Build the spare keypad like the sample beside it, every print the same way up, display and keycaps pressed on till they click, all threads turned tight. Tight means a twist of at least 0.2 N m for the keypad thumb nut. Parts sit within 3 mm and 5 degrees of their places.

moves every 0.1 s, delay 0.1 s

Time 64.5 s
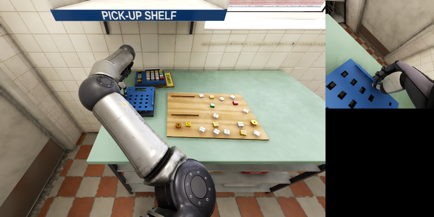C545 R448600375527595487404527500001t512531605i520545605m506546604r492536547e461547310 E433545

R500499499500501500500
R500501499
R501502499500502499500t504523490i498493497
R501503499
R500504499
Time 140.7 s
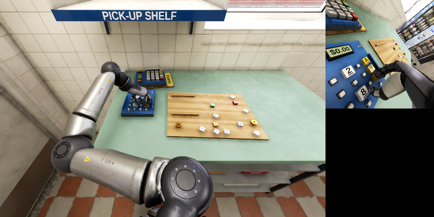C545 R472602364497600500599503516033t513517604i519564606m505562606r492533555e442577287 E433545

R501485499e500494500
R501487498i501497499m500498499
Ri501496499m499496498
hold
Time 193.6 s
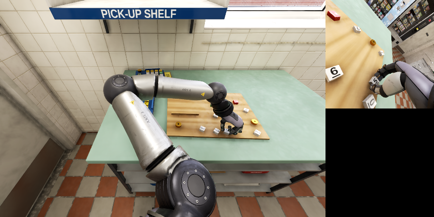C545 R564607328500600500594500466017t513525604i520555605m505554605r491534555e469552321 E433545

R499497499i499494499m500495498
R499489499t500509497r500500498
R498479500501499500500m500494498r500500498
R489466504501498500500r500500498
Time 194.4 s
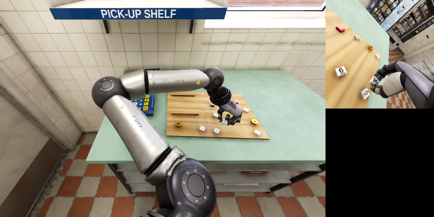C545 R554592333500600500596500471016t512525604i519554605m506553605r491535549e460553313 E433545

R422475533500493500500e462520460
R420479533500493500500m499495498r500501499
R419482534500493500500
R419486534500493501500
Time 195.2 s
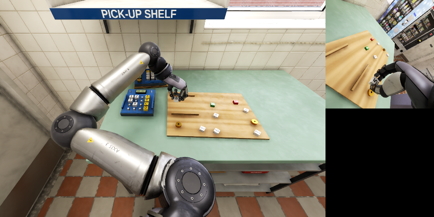C545 R506583354501600500599499485016t513525604i520554605m505553605r491536547e445562294 E433545

R419512534500493501500e497510497
R419516534500493500500e499511502
R421520534500493501500e502509508
R428524530500493501500e503509511
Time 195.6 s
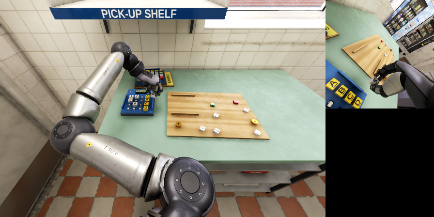C545 R484586363501600500600499492016t513525604i520554605m505553605r491536547e444565293 E433545

R439528526500494501500e505509515
R457530518e504511512
R474528511
R488520505
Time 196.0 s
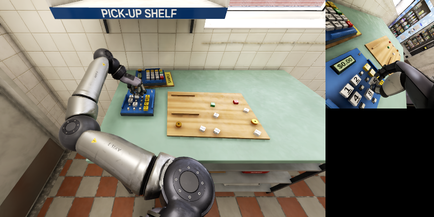C545 R466594371501600500600499497016t513525604i520554605m505553605r491536547e446567296 E433545

hold
hold
R500501499
hold
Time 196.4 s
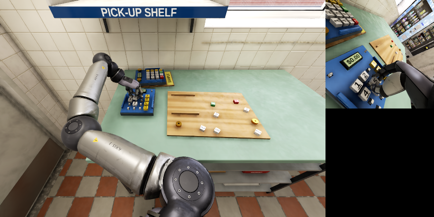C545 R464598372500600500600500498016t513525604i520554605m505553605r491536547e446569297 E433545

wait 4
R501498498
hold
hold
hold
R500499499
hold
hold
R500502499500498500500
R500504499500497500500
R500506499
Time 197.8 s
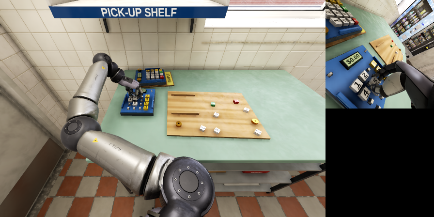C545 R464598371500600500600500498016t513525604i520554605m505553605r491536547e446569297 E433545

R501506499
R501506499
R501505499
hold
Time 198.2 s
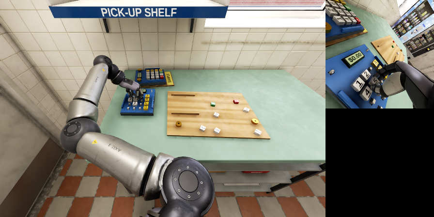C545 R464600371500600500600500501016t513525604i520554605m505553605r491536547e445570296 E433545

hold
hold
Rt500505498i500498499m500498499
R500501499t500499500i500499500m500499500
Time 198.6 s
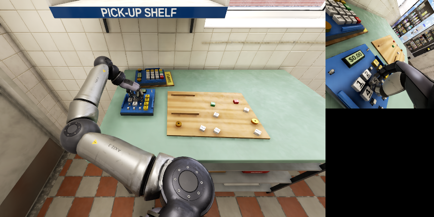C545 R464601371500600500600500501016t513525604i520554605m505553605r491536547e445570296 E433545

Rt500498500i500501500m500501500
Rt500497500i500503500m500502500
R499500499t500495501i500504500m500504500
R499499499t500493501i500505500m500506500r500499502
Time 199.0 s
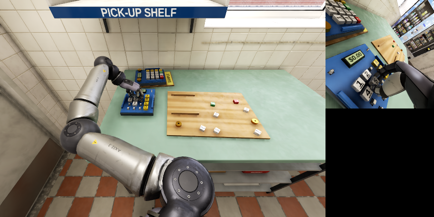C545 R464601371500600500600500500018t513525604i520556605m505555605r491536547e445570296 E433545

R499496500t500491501r500499504
R499493500t500490501r500499505
R499489499t500489501r500499505
R499488499t500489501
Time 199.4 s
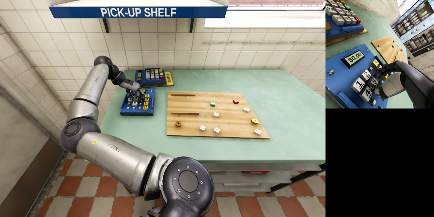C545 R464600372500600500600500500026t513522604i520561605m505561605r491535551e445570296 E433545

Rt500499500r500500503
R501494499t500503500
hold
Rt500503500
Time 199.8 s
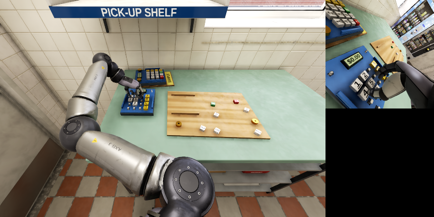C545 R464598371500600500600500501033t513515605i520561605m505561605r491534555e445569296 E433545

hold
hold
R490500499500500502500
R482502499500501504500
R482505499500501504500
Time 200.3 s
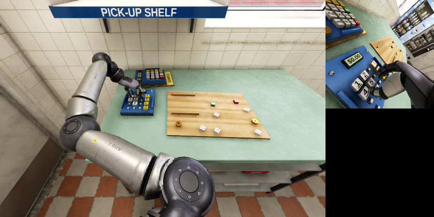C545 R462597371500600500600500500031t513517605i520561605m505561605r491534556e445568296 E433545

R488509499
R495512499500500502500e499508499
R498514499
R499515498
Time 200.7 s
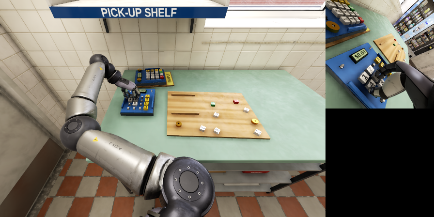C545 R458600372497600500600503500030t513517605i520560605m505561605r491534556e445569297 E433545

R499519499
R498519499i500502501
Rm500502501
Rm500503502
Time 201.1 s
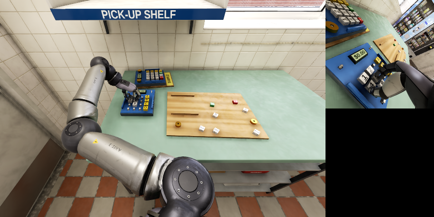C545 R459601373498600502600502500029t513518605i520559604m505559604r491534556e445571298 E433545

Ri499504502m500504502
Ri499505502
Rm500505503
R497516499i499506502
R497510499m500506503
R497504499498499502500i499507502
R498503498498493502500m500506503
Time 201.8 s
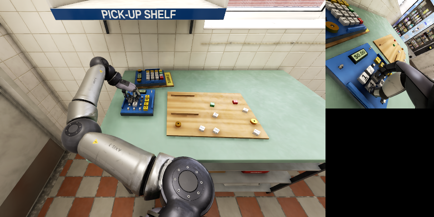C545 R459601372498600502600502500029t513518605i520559604m505559604r491534556e445571297 E433545

R499503497498486502500i499506502
R500503496499482502500m501505502
R501502496499483501500e493502482
R501494497499488501500i499503500m501504501e496499489
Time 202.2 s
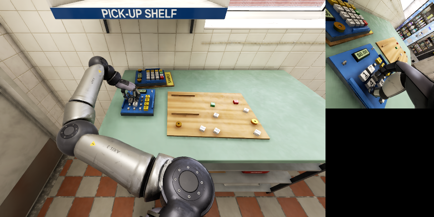C545 R458600371497600500599503511032t513518605i520563606m505562606r491534556e444570294 E433545

R502487498i500502500e499494495
R501485499i500500499m500502501e501493499
R501487498i501496499m499497499e501494500
Rm499496498e500497500
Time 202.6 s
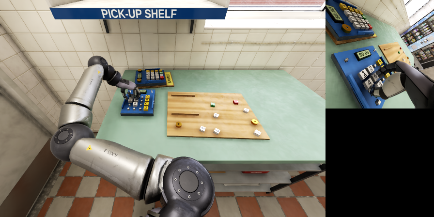C545 R458598370496600499598504521035t513518605i519565606m506566607r491534556e443569291 E433545

hold
hold
Rm500499500
R501499499
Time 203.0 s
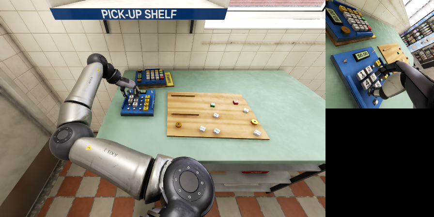C545 R459597370496600499598504521031t513518605i520562606m505562605r491534556e443569291 E433545

R507494497
R517490494500499500500
R536488489500496500500e497497489
R554490485500493500500e496497486
